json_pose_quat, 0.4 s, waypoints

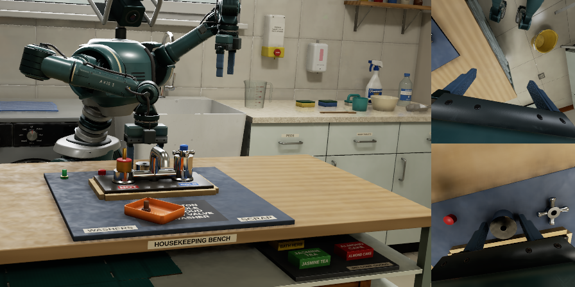R 333 -443 34, -1 0 -100, 77 64 -1, 66. L 417 -9 277, 0 0 -100, 0 100 0, 110. Base. Camera 1015 -1974 458, -29 93 -20, 95 31 6
{"right": {"position": [0.333, -0.443, 0.034], "rotation": [0.005, -0.426, -0.905, 0.002], "gripper": 0.066}, "left": {"position": [0.417, -0.009, 0.277], "rotation": [0.000, -0.001, 1.000, 0.000], "gripper": 0.110}, "base": [0.000, 0.000, 0.000]}

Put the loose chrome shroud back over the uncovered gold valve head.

{"right": {"gripper": 0.016}}
